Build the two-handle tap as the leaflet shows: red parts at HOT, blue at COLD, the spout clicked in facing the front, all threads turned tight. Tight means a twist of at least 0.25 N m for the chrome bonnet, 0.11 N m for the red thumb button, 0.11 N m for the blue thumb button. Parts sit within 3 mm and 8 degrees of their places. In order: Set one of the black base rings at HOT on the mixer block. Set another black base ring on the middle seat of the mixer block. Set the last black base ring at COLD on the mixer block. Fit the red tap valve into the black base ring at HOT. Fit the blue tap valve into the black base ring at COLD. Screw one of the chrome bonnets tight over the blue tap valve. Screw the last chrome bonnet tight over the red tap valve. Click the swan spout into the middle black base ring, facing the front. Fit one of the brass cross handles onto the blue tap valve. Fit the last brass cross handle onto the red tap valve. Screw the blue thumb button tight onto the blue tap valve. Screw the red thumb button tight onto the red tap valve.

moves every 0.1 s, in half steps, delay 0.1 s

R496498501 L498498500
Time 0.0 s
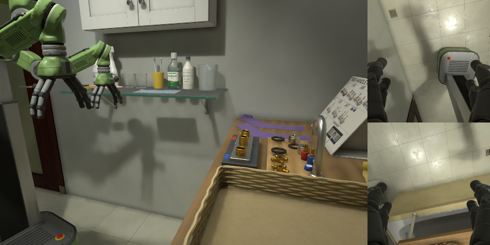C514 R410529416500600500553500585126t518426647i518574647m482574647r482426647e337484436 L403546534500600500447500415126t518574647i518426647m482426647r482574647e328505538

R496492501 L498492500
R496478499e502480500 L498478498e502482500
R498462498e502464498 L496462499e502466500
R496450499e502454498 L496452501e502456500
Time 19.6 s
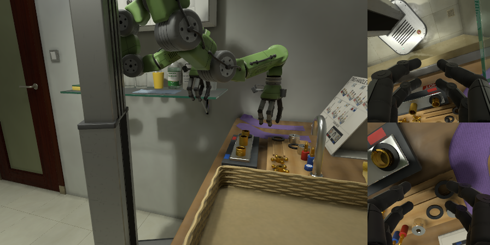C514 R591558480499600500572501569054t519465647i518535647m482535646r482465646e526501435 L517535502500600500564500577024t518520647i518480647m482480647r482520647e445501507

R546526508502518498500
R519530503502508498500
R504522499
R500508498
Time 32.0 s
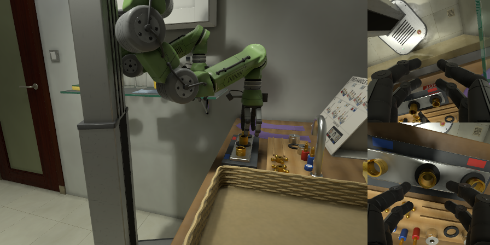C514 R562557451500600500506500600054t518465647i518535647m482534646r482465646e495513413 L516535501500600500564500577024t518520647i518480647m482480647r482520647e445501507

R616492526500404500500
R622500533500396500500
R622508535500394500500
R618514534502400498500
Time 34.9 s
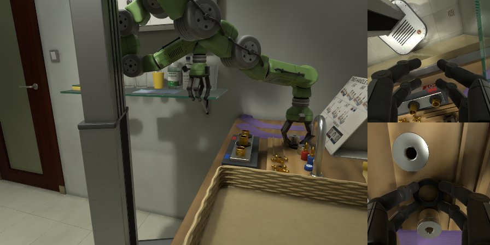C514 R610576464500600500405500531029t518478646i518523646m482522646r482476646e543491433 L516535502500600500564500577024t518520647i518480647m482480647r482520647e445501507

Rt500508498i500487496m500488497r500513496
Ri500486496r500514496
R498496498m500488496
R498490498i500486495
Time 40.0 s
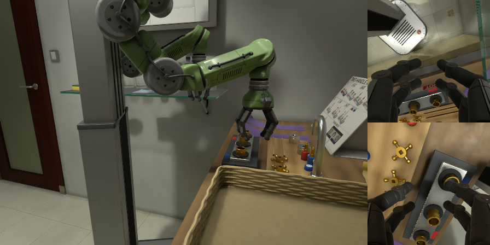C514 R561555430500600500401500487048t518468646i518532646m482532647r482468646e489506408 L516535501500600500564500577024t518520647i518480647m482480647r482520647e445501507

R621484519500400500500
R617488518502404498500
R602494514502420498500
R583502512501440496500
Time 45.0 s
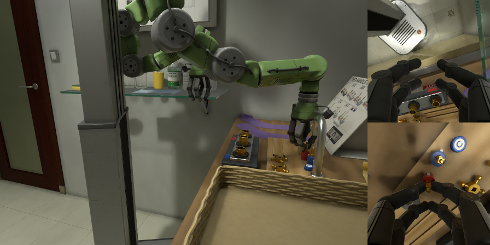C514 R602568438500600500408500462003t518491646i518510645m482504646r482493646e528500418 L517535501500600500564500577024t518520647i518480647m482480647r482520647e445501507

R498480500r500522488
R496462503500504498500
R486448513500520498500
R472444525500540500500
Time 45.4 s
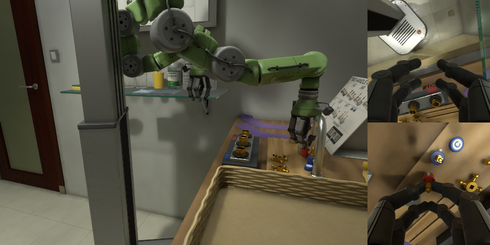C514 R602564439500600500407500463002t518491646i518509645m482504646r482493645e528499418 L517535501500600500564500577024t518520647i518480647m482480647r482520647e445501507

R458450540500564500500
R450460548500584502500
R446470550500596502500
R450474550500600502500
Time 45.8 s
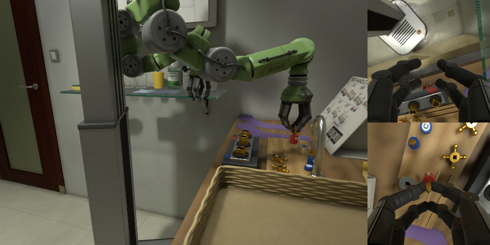C514 R594554446501600500400501506002t518491646i518509645m482504646r482493645e522500420 L516535501500600500564500577024t518520647i518480647m482480647r482520647e445501507

R453478547500600500500
R453482545500600500500
R453484545500600502500
R451486545500600502500
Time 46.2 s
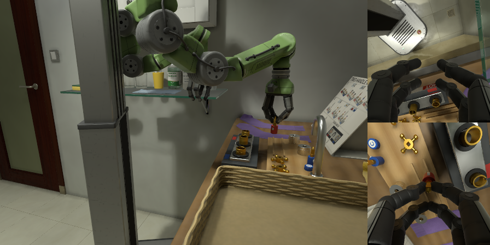C514 R584549456501600499430501572002t518491646i518509645m482504646r482493645e516503423 L517535501500600500564500577024t518520647i518480647m482480647r482520647e445501507

R450490548500600502500
R448492550502598500500
R450498548502588500500
R454506541500572502500
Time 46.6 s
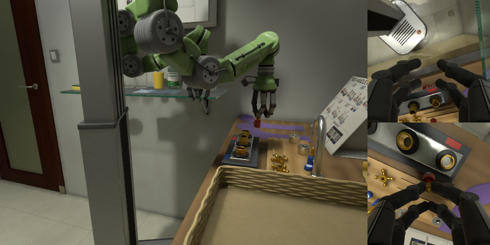C514 R574547467501600499496501600002t518491646i518509645m482504646r482493645e512505425 L517535501500600500564500577024t518520647i518480647m482480647r482520647e445501507

R470518528500546502500
R484528515502520500500
R492522503502506500500
hold
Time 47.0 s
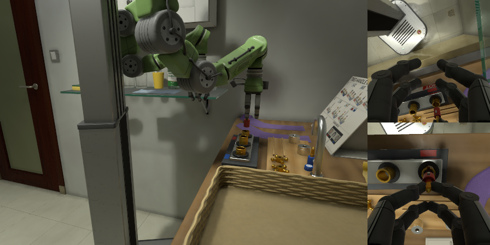C514 R567550473500600499532500595002t518491646i518509645m482504646r482493645e509509427 L516535502500600500564500577024t518520647i518480647m482480647r482520647e445501507

hold
hold
hold
R498504498
R500508498500502500500
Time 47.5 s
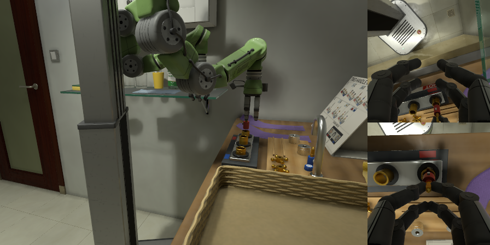C514 R567551473500600500533500595002t518491646i518509645m482504646r482493645e509509427 L516535501500600500564500577024t518520647i518480647m482480647r482520647e445501507

R500510498500504500500
R497510496500504500500
R497510496
R497510496500502500500
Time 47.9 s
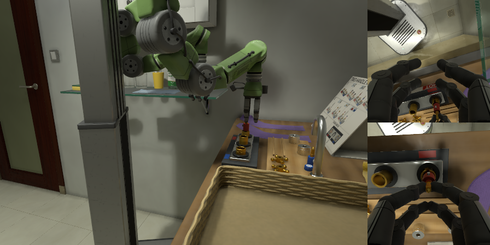C514 R567554473500600500535500594002t518491646i518509645m482504646r482493645e509510426 L517535502500600500564500577024t518520647i518480647m482480647r482520647e445501507

R497510496500504500500
R498510498
R500510498
R498510498
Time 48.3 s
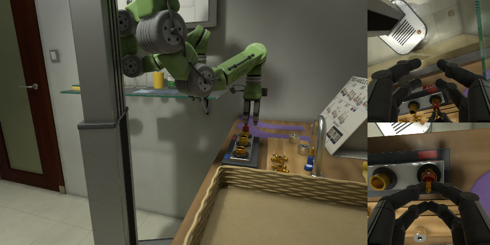C514 R567556473500600500537500593002t518491646i518509645m482504646r482493645e508511426 L516535501500600500564500577024t518520647i518480647m482480647r482520647e445501507

R498510498
R498510498
R498510498
R498508498
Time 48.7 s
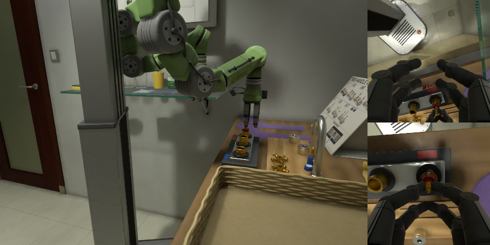C514 R567559473500600500536500593002t518491646i518509645m482504646r482493645e508512426 L517535502500600500564500577024t518520647i518480647m482480647r482520647e445501507

hold
hold
hold
Rt500508497i500489496m500488495r500512495
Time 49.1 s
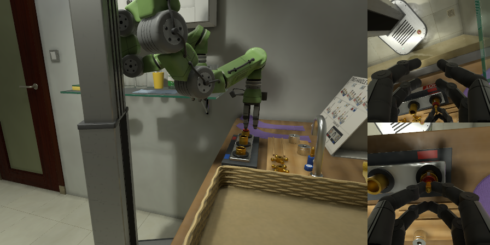C514 R567560473500600500536500593002t518491646i518509645m482504646r482493645e508512426 L516535502500600500564500577024t518520647i518480647m482480647r482520647e445501507

Rt500501500i500499500m500499500r500501500
Rt500499500i500501500m500501500r500499500
Rt500499499i500501499m500501499r500499499
Rt500498499i500501499m500501499r500498499
Rt500497500i500502500m500502500r500498500
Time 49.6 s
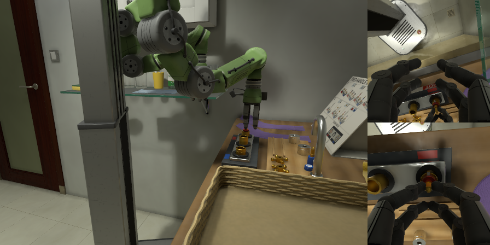C514 R567560473500600500536500593006t518489646i518512646m482506646r482491646e508512425 L516535501500600500564500577024t518520647i518480647m482480647r482520647e445501507

Rt500491500i500509500m500513500r500491500
Rt500493501i500509501r500491501
Ri500505501r500492501
Rm500505501
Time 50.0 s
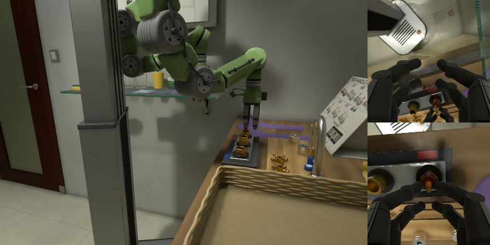C514 R567560473500600500536500593020t518482646i518518646m482515646r482485646e508512425 L517535502500600500564500577024t518520647i518480647m482480647r482520647e445501507

R500490498t500499500
R500472498
R508456490500492500500r500499500
R522448478500478500500
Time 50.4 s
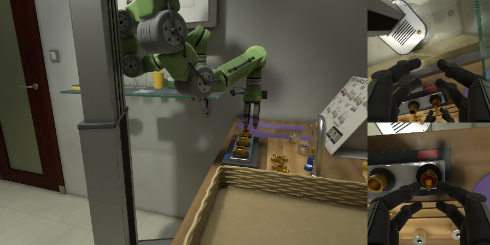C514 R567557472500600500536500593023t518480646i518520647m482520647r482481647e508511426 L517535502500600500564500577024t518520647i518480647m482480647r482520647e445501507

R540456460500454500500
R557472441500428500500
R564488428500412500500
R563496422500402500500
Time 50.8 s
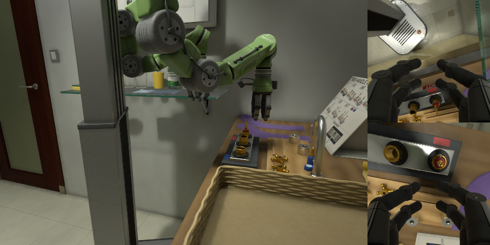C514 R575549465500600500505500600023t518480646i518520647m482520647r482480647e513507425 L516535502500600500564500577024t518520647i518480647m482480647r482520647e445501507

R557500421500396500500
R553502423500396500500
R555506423500396498500
R559508420500396498500
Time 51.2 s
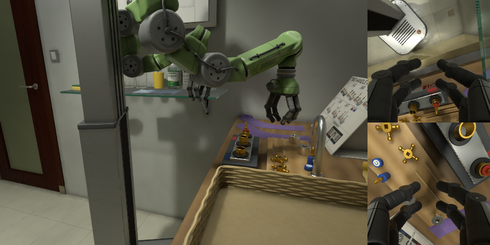C514 R589549448499600501436499577023t518480646i518520647m482520647r482480647e519502420 L517535501500600500564500577024t518520647i518480647m482480647r482520647e445501507

R557512421500404498500
R552514428500418498500
R539522444500442498500
R521532470500470498500
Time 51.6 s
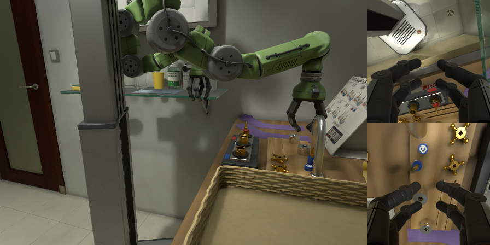C514 R601551432499600500402499518023t518480646i518520647m482520647r482480647e527498416 L517535501500600500564500577024t518520647i518480647m482480647r482520647e445501507

R506528489
R499514496
R498502500500500498500
R498498500
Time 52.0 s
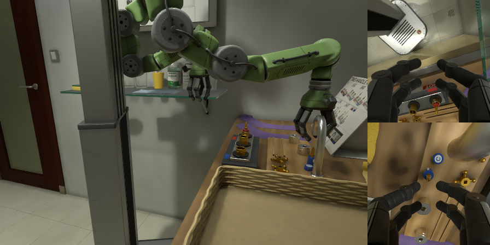C514 R604557428499600500400499505023t518480646i518520647m482520647r482480647e529499414 L517535501500600500564500577024t518520647i518480647m482480647r482520647e445501507

hold
R500498500500512498500
R502500500500536498500
R506502497500560498500
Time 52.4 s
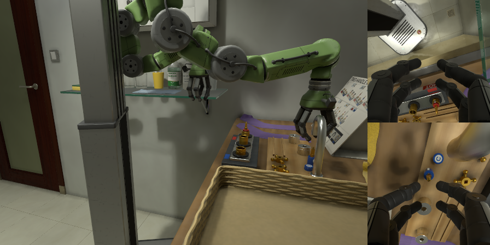C514 R605557428500600500400500508023t518480646i518520647m482520647r482480647e529499414 L517535501500600500564500577024t518520647i518480647m482480647r482520647e445501507

R509502494500582500500
R511504494500594500500
R510508490500596500500
R508510488500598500500
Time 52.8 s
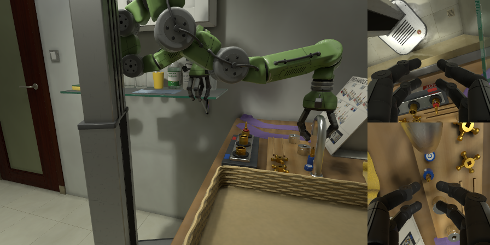C514 R607558427500600500420500559023t518480646i518520647m482520647r482480647e531500414 L516535501500600500564500577024t518520647i518480647m482480647r482520647e445501507

R506512487500598500500
R503518485500590500500
R500526488500576500500
R499532492500552500500
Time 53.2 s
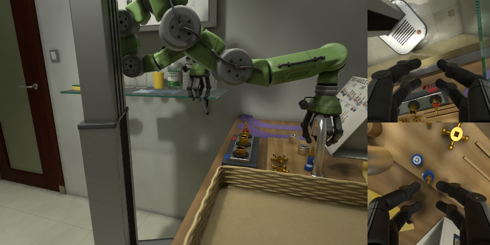C514 R608561424500600500477500597023t518480646i518520647m482520647r482480647e532501413 L517535501500600500564500577024t518520647i518480647m482480647r482520647e445501507

R499534496500524500500
R498526498
R498510500500500498500
R498500500
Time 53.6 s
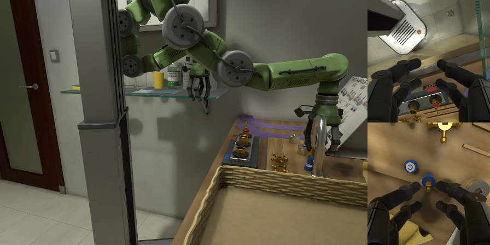C514 R609568423499600500501500600023t518480646i518520647m482520647r482480647e533502413 L517535501500600500564500577024t518520647i518480647m482480647r482520647e445501507

hold
hold
Rt500504500i500495500m500494500r500505500
hold
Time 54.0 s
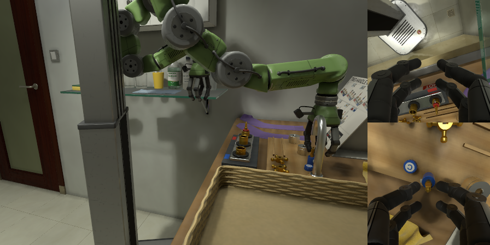C514 R609568423500600500501500600023t518480646i518519647m482519647r482480647e532503413 L516535501500600500564500577024t518520647i518480647m482480647r482520647e445501507

Rt500504500i500495500m500494500r500505500
Rt500504501i500495500m500494500r500505500
Rt500504500i500495500m500494500r500505500
Rt500505500i500495500m500494500r500505500
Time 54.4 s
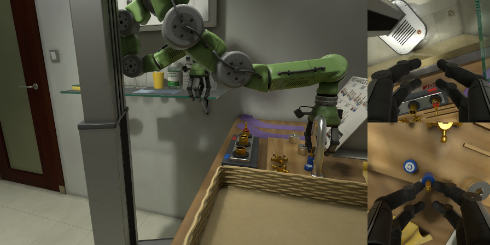C514 R609568423500600500501500600011t518486647i518513647m482512647r482487647e532503413 L517535501500600500564500577024t518520647i518480647m482480647r482520647e445501507

Rt500505500i500495500m500494500r500505500
Rt500505500i500495500m500495500r500505500
Rt500499500i500500499r500505500
R498496500t500504498i500493497m500494497r500505498
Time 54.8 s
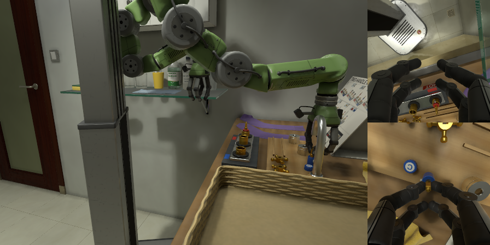C514 R609568423500600500501500600005t518489647i518510648m482506647r482492647e532503413 L516535501500600500564500577024t518520647i518480647m482480647r482520647e445501507

R496482501t500511495i500484493m500485492r500513493
R497464505500502500500t500518492i500476488m500477487r500521488
R495446519500514500500t500518491i500475487m500476486r500523487
R490440534500530500500t500518491
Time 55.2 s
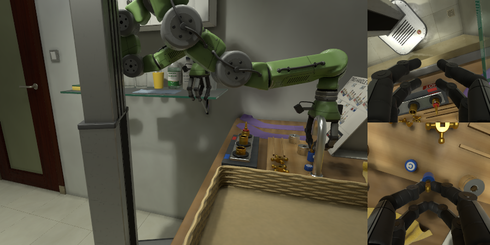C514 R608563424500600500502500600002t518491647i518509647m482504646r482494646e532502413 L517535501500600500564500577024t518520647i518480647m482480647r482520647e445501507

R475448543500548500500
R456460538500562500500
R429468521500572502500
R407472500502582502500
